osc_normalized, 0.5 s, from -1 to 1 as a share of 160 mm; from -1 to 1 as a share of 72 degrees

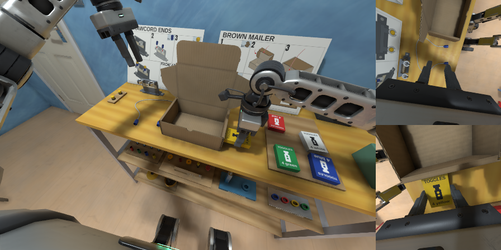R 418 -98 50, 0 0 -100, 99 -14 0, 55. L 506 275 238, -3 -24 -97, -99 12 0, 32. Base. Head 12 47. Camera 118 17 395, 67 14 -73, 21 -98 0

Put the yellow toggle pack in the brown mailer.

[0.072, 0.315, 0.360, 0.000, 0.000, 0.000, 0.18, 0.000, 0.000, 0.000, 0.000, 0.000, 0.000, 0.42, 0.000, 0.000, 0.000, 0.000, 0.000]
